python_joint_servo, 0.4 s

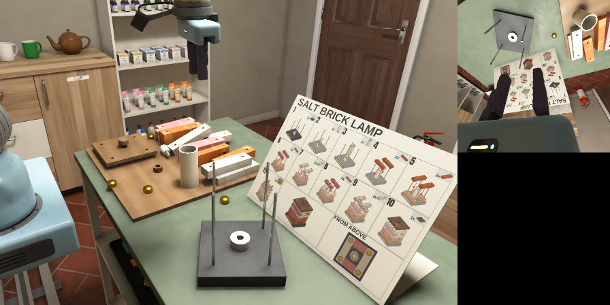R joints 20 8 -1 108 -22 75 -32, 436 -146 383, 1 -2 -100, 17 99 -2, 35. Torso joints 572. Base. Camera 119 -720 544, 51 73 -46, 83 -56 2
arm.servo_j([0.350, 0.133, -0.015, 1.887, -0.379, 1.303, -0.550])
arm.gripper.move(0.035)
torso.move(0.572)
base.move(0.000, 0.000, 0.000)

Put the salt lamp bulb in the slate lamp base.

arm.servo_j([0.159, 0.159, 0.035, 1.975, -0.390, 1.148, 0.079])
